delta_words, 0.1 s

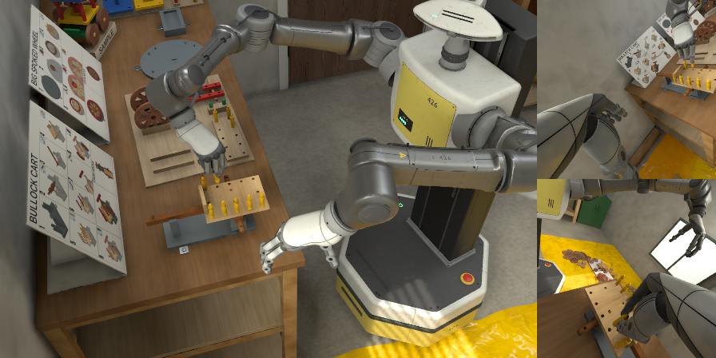R -168 1016 946, 4 100 -3, 70 -5 -71, 1, tips 16 38 134, 18 61 135, 7 49 68, -11 46 61. L 33 881 591, 0 100 0, 100 0 -5, 104, tips 9 10 133, 25 -112 135, 7 -113 135, -11 -113 131. Base. Camera 1174, -3 74 67, 100 3 0

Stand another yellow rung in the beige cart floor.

R left 1 down 6 away 1 tipaway 0 close 1t501509497i501492497m500500500r500500500 L right 0
